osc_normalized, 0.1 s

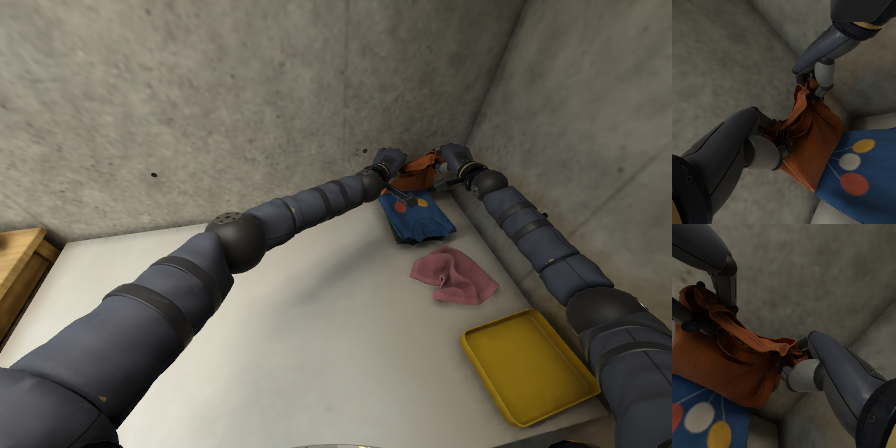R 781 -301 191, 61 10 -78, 77 13 62, 0, tips 24 58 116, 20 82 129, 4 47 125, -12 69 122, -27 70 109. L 749 -176 190, 57 -24 -79, -65 47 -60, 0, tips 23 -54 117, 19 -80 129, 5 -50 127, -13 -69 122, -27 -85 110. Base. Head 0 49. Camera 128 0 667, 66 0 -75, 0 -100 0

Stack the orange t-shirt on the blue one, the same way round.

[-0.048, -0.013, -0.032, 0.010, -0.013, 0.004, 1.00, 0.000, 0.000, 0.000, 0.000, 0.000, 0.000, 0.000, 0.000, 0.000, 0.000, 0.000, 0.000, 0.000, 0.000, 0.000, -0.043, -0.007, -0.031, -0.004, -0.019, -0.001, 1.00, 0.000, 0.000, 0.000, 0.000, 0.000, 0.000, 0.000, 0.000, 0.000, 0.000, 0.000, 0.000, 0.000, 0.000, 0.000, 0.000, 0.000, 0.000, 0.000, 0.000]
